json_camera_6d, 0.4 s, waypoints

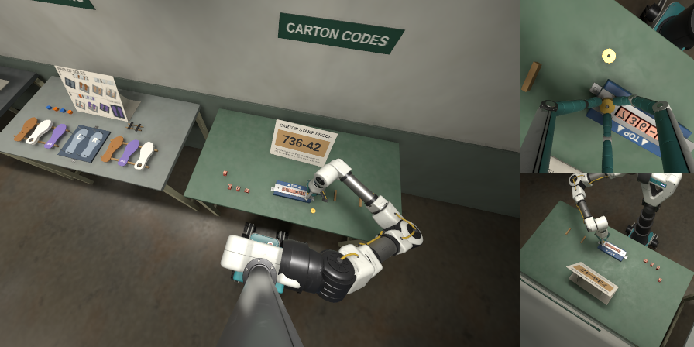R 286 121 1091, 0 38 93, -98 -18 8, 22, tips 0 -17 198, 15 9 199, -15 9 199. Base. Camera 1121, -1 -38 -93
{"arm": {"position": [0.286, 0.121, 1.091], "rotation": [-0.199, 0.907, -0.370, -0.980, -0.183, 0.077], "gripper": 0.022, "thumb": [0.000, -0.017, 0.198], "index": [0.015, 0.009, 0.199], "middle": [-0.015, 0.009, 0.199]}, "base": [0.000, 0.000, 0.000]}

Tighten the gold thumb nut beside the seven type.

{"arm": {"position": [0.287, 0.121, 1.090], "rotation": [-0.535, 0.783, -0.319, -0.845, -0.495, 0.203], "gripper": 0.007, "thumb": [0.000, -0.006, 0.195], "index": [0.000, 0.001, 0.193], "middle": [0.001, -0.002, 0.193]}, "base": [0.000, 0.000, 0.000]}
